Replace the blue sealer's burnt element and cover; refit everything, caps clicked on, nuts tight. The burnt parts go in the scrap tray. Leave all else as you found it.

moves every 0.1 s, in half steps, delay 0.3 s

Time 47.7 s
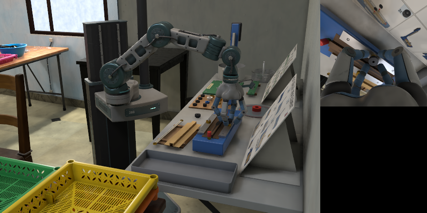C520 R566629570500600500433500426041t500470657i530500657m500530657r471500657e499544590

R499500502500524500500
hold
R500500500
Rt500505500i496500500m500495500r504500500
R500500500500498500500
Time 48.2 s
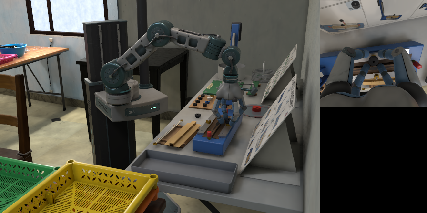C520 R566629570500600500402500478041t500470657i530500657m500530657r471500657e499544590

R500500500500496500500t500505500i496500500
R500500500500492500500t500505500i496500500m500495500r504500500
R500500500500490500500t500505500i496500500m500495500
R500500500500484500500t500505500i496500500m500495500r504500500
R499500502500476500500t500500499i496500501m500499500r504500501
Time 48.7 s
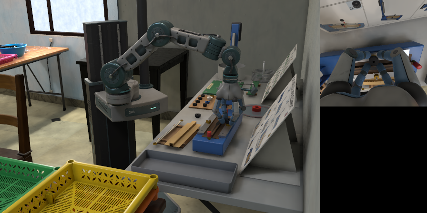C520 R566629570500600500403500475029t500476657i525500657m500524657r475500657e499544590

R500500500500474500500t500499500i496500501m500500499
R500500500500470500500t500506498i494500498m500492497r505500498
R500500500500440500500t500516493i481500489m500478489r518500490
R500500500500408500500t500523487i469500479m500466480r531500480e496510500
R500500500500392500500t500524485i466500476m500463476r534500477
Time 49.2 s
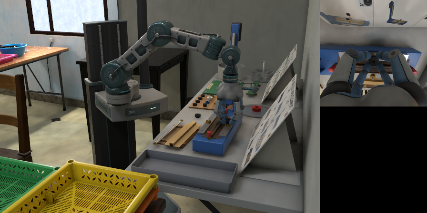C520 R566629570500600500411500455026t500478658i522500658m500523658r478500658e499544590

R498498499500388500500t500523487i467500478
R498498499500386500500t500523487
R500498500500386500500
R500498500500386500500r532500478
R501498498500388500500e496508500
